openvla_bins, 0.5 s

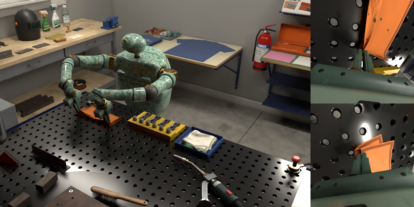R -489 35 2041, 17 71 68, 54 -65 54, 2. L -283 102 1916, 17 72 68, 53 -64 55, 5. Base. Camera 1026, 1 -88 -47

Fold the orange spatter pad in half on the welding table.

121 142 124 132 129 126 0 121 142 124 131 129 126 15 128 128 128
